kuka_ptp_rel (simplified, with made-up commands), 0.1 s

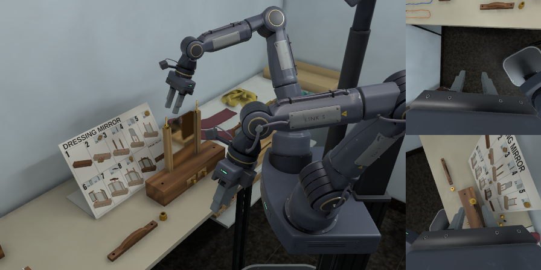R joints 41 18 57 98 -30 57 -13, 496 -207 350, 34 21 -92, 57 -82 2, 41. L joints 12 -16 10 115 -26 62 -36, 347 321 376, 32 13 -94, -58 -76 -30, 38. Torso joints 577. Base. Camera 398 975 983, -1 -84 -54, -100 1 0

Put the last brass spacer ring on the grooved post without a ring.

R: PTP_REL {A1 -0.67, A2 0.11, A3 -0.42, A4 -2.08, A5 -0.45, A6 1.98, A7 -0.19}
R: GRIP(43.6)
L: PTP_REL {A1 0.00, A2 -0.07, A3 -0.01, A4 0.04, A5 0.02, A6 0.00, A7 -0.02}
